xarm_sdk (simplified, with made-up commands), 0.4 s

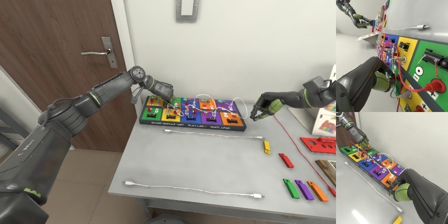R 471 -283 136, -11 35 -93, 96 29 0, 0, tips 15 43 124, 17 54 126, 6 44 68, -10 42 60, -21 40 55. L 645 58 57, 53 -19 -82, 31 95 -2, 0, tips 13 -38 124, 16 -57 126, 6 -45 63, -10 -43 56, -22 -42 51. Base. Head 6 42. Camera 102 6 466, 74 8 -67, 10 -100 0
right.set_servo_cartesian([471.1, -283.4, 135.6, -180.0, -21.7, 107.0])
right.set_gripper_position(0)
right.move_thumb(14.5, 42.7, 123.9)
right.move_index(16.7, 54.3, 126.0)
right.move_middle(6.4, 44.3, 67.6)
right.move_ring(-9.5, 41.7, 60.4)
right.move_little(-21.4, 40.2, 54.6)
left.set_servo_cartesian([645.2, 57.7, 56.6, -178.5, 34.4, 162.5])
left.set_gripper_position(0)
left.move_thumb(12.7, -38.0, 123.6)
left.move_index(15.9, -56.9, 126.2)
left.move_middle(6.3, -45.1, 63.1)
left.move_ring(-9.7, -42.7, 56.2)
left.move_little(-21.7, -41.6, 50.9)
base.move(0.0, 0.0, 0.0)
head.move(5.7, 42.0)

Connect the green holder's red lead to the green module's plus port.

right.set_servo_cartesian([472.1, -283.2, 135.1, -179.9, -21.7, 106.9])
right.set_gripper_position(2)
right.move_thumb(15.3, 46.0, 122.9)
right.move_index(17.1, 50.5, 124.8)
right.move_middle(6.4, 44.3, 67.4)
right.move_ring(-9.6, 41.8, 60.5)
right.move_little(-20.7, 40.2, 53.9)
left.set_servo_cartesian([646.8, 62.2, 45.4, -179.2, 34.2, 158.9])
left.move_thumb(18.9, -69.1, 108.3)
left.move_index(22.8, -21.5, 106.2)
left.move_ring(-9.8, -42.8, 56.1)
left.move_little(-21.4, -41.6, 50.8)
base.move(0.1, 0.0, 0.0)
